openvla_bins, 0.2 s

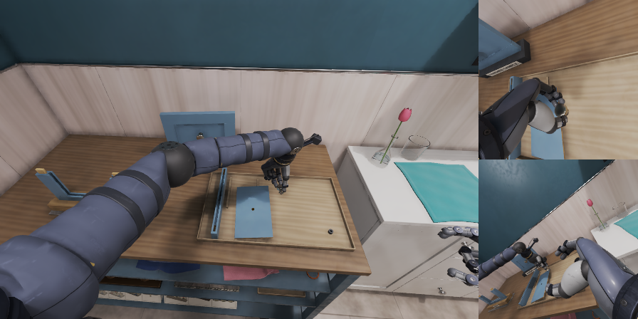R 410 179 404, -89 -13 43, 38 -72 58, 62, tips 15 8 124, 24 85 125, 7 85 125, -10 40 66, -21 39 60. L 145 91 737, 17 91 39, 36 31 -88, 22, tips 15 -26 124, 25 -63 125, 7 -64 125, -10 -43 56, -22 -41 51. Base. Head 16 43. Camera 667, 0 -73 -68

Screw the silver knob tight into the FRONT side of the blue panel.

128 128 128 128 128 128 165 128 128 128 128 128 128 128 128 128 128 128 128 128 128 128 114 132 124 137 104 115 20 128 128 128 128 128 128 128 128 128 128 128 128 128 128 128 128 128 128 128 128
